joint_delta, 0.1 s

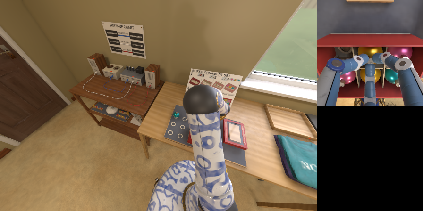R joints -45 40 -56 120 49 45 78, 460 1 87, 3 0 -100, -49 -87 -2, 8, tips 0 -12 146, 12 6 147, -9 5 146. Torso joints 499. Base. Camera 13 179 760, 61 24 -75, 36 -93 0

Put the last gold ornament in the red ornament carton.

R495503502506506487502492t501508496i490493494m507496496 B500500500
